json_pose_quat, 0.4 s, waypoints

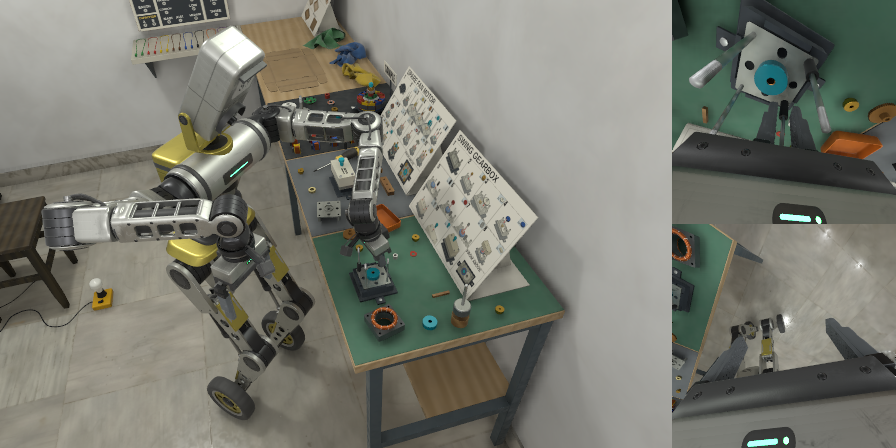R 380 -309 293, 0 0 -100, 0 -100 0, 110. L 480 97 61, 14 22 -97, -84 54 0, 18. Base. Camera 890 -758 1055, -40 63 -67, 86 50 -5
{"right": {"position": [0.380, -0.309, 0.293], "rotation": [0.000, 1.000, 0.000, 0.000], "gripper": 0.110}, "left": {"position": [0.480, 0.097, 0.061], "rotation": [0.112, -0.476, 0.870, 0.062], "gripper": 0.018}, "base": [0.000, 0.000, 0.000]}

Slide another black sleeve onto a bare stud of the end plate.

{"left": {"position": [0.480, 0.097, 0.085], "gripper": 0.024}}
